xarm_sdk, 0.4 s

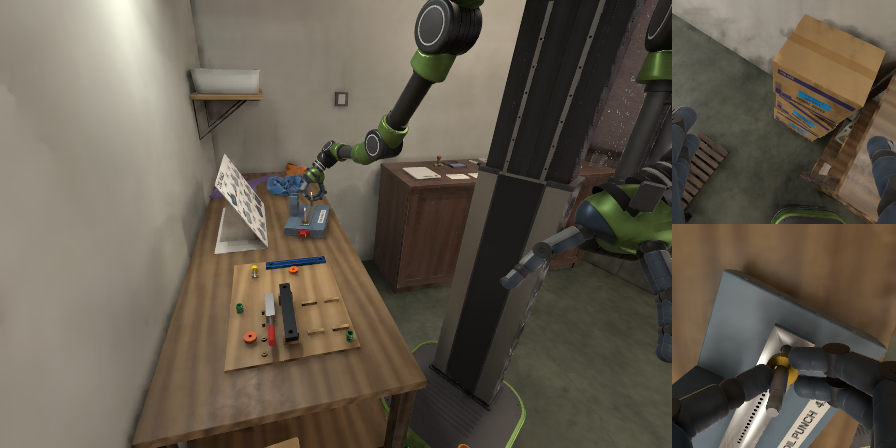R 70 -774 77, 12 -5 -99, -94 31 -13, 11, tips 0 -15 129, 12 12 131, -12 14 131. L 501 239 382, 64 0 -77, 0 -100 0, 126, tips 0 75 145, 12 -74 147, -12 -74 147. Base. Camera 890 239 618, -62 -64 -45, -73 69 2
right.set_servo_cartesian([70.0, -773.9, 77.5, -172.8, -0.8, -108.5])
right.set_gripper_position(74)
right.move_thumb(0.0, -15.4, 129.1)
right.move_index(11.5, 11.8, 130.9)
right.move_middle(-11.5, 13.8, 130.9)
left.set_servo_cartesian([501.5, 238.9, 382.2, -179.8, -39.6, -0.1])
left.set_gripper_position(850)
left.move_thumb(0.0, 75.2, 145.4)
left.move_index(11.5, -74.1, 146.5)
left.move_middle(-11.5, -74.1, 146.5)
base.move(0.0, 0.0, 0.0)

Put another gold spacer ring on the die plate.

right.set_servo_cartesian([69.5, -773.4, 49.3, -172.7, -1.0, -108.5])
right.set_gripper_position(0)
right.move_thumb(0.0, -10.4, 126.7)
right.move_index(11.5, 8.9, 129.6)
right.move_middle(-11.5, 9.7, 128.8)
left.set_servo_cartesian([501.1, 239.0, 382.3, -179.8, -39.6, 0.0])
base.move(0.1, 0.0, 0.0)
